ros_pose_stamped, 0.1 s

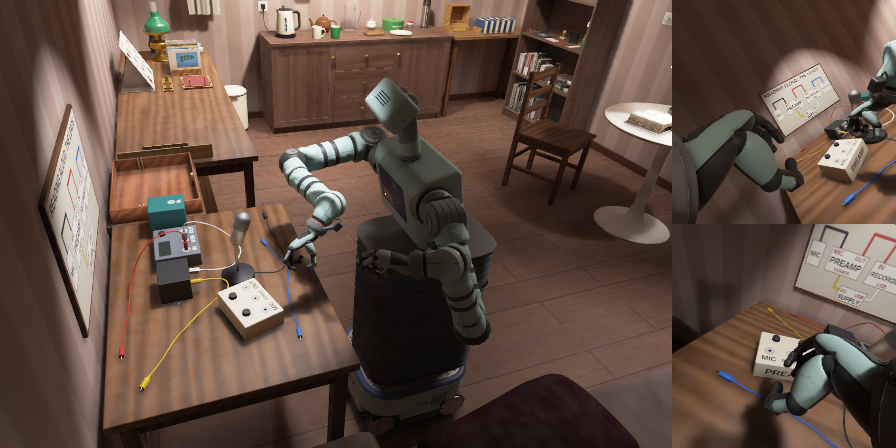R 484 182 132, 7 47 -88, 100 -8 4, 14, tips 14 21 90, 14 59 91, 5 36 62. L 379 382 264, 47 -46 -76, -79 17 -59, 15, tips 14 -20 91, 14 -59 92, 5 -37 62. Base. Camera 772 1215 998, -29 -78 -55, -94 33 4
right_pose: {position: {x: 0.4841, y: 0.1824, z: 0.1318}, orientation: {x: -0.710, y: -0.661, z: -0.191, w: 0.152}}
right_gripper: {position: 0.0144}
right_thumb: {thumb_x: 0.0142, thumb_y: 0.0206, thumb_z: 0.0904}
right_index: {index_x: 0.0141, index_y: 0.0587, index_z: 0.0914}
right_middle: {middle_x: 0.0054, middle_y: 0.0364, middle_z: 0.0619}
left_pose: {position: {x: 0.3793, y: 0.3820, z: 0.2636}, orientation: {x: -0.543, y: 0.764, z: -0.344, w: 0.061}}
left_gripper: {position: 0.0153}
left_thumb: {thumb_x: 0.0141, thumb_y: -0.0199, thumb_z: 0.0906}
left_index: {index_x: 0.0140, index_y: -0.0587, index_z: 0.0916}
left_middle: {middle_x: 0.0046, middle_y: -0.0368, middle_z: 0.0620}
base: {forward: 0.0000, left: 0.0000, turn_left: 0.000}

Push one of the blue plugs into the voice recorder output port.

right_pose: {position: {x: 0.4876, y: 0.2122, z: 0.1121}, orientation: {x: -0.743, y: -0.622, z: -0.189, w: 0.159}}
right_gripper: {position: 0.0142}
right_thumb: {thumb_x: 0.0146, thumb_y: 0.0209, thumb_z: 0.0904}
right_middle: {middle_x: 0.0054, middle_y: 0.0364, middle_z: 0.0618}
left_pose: {position: {x: 0.3793, y: 0.3818, z: 0.2634}, orientation: {x: -0.543, y: 0.764, z: -0.344, w: 0.062}}
left_thumb: {thumb_x: 0.0135, thumb_y: -0.0191, thumb_z: 0.0908}
left_index: {index_x: 0.0139, index_y: -0.0586, index_z: 0.0916}
base: {forward: 0.0000, left: 0.0001, turn_left: 0.000}
